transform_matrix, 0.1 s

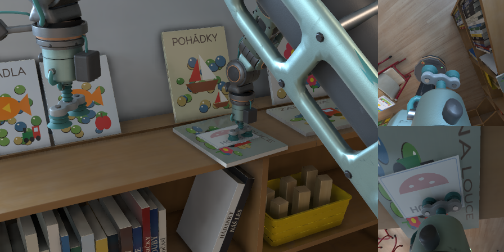R 454 -673 10, -1 0 -100, -62 -79 1, 0. L 563 -36 298, 0 0 -100, 0 -100 0, 40. Camera 206 502 551, 29 -87 -39, -95 -32 0
right matrix: 0.785 -0.619 -0.006 0.454 -0.619 -0.785 -0.002 -0.673 -0.003 0.005 -1.000 0.010; gripper: 0.000
left matrix: 1.000 0.000 0.001 0.563 0.000 -1.000 0.000 -0.036 0.001 0.000 -1.000 0.298; gripper: 0.040

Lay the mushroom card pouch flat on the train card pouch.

right matrix: 0.784 -0.621 -0.006 0.454 -0.621 -0.784 0.001 -0.672 -0.006 0.003 -1.000 0.007; gripper: 0.040
left matrix: 1.000 0.000 0.000 0.564 0.000 -1.000 0.001 -0.037 0.000 -0.001 -1.000 0.298
